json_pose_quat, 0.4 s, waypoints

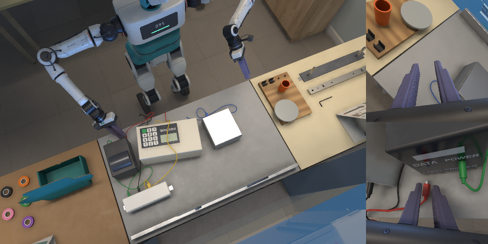R 438 -428 44, 51 26 -82, -25 -87 -43, 20. L 512 332 214, 68 14 -72, 62 -63 46, 30. Base. Camera 993 -302 1458, -31 15 -94, 47 88 -1
{"right": {"position": [0.438, -0.428, 0.044], "rotation": [0.182, -0.937, 0.178, -0.237], "gripper": 0.020}, "left": {"position": [0.512, 0.332, 0.214], "rotation": [0.098, 0.829, 0.418, 0.360], "gripper": 0.030}, "base": [0.000, 0.000, 0.000]}

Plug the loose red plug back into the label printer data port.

{"right": {"position": [0.440, -0.426, 0.028]}}
